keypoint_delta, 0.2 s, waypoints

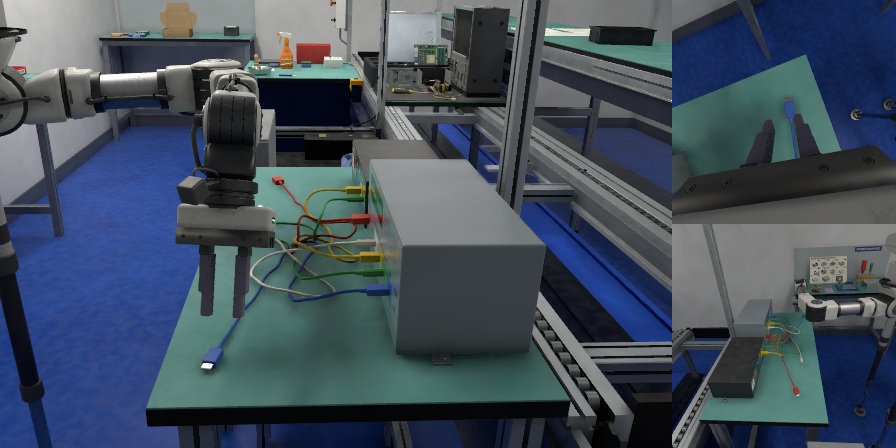R -131 364 638, -3 92 -40, -100 0 8, 28. Base. Camera 428, 1 37 93, 100 -2 0

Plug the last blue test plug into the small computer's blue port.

R496507497492500497493500504 B500500500
